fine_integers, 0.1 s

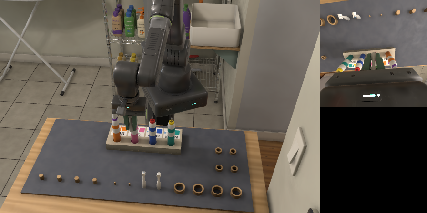R 409 -302 176, 1 0 -100, -43 -90 0, 14. Base. Camera 1273 -495 1026, -72 25 -65, 33 94 0
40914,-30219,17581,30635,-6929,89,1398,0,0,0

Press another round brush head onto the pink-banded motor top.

37066,-28669,19920,30650,-6929,-14,0,10,-19,2
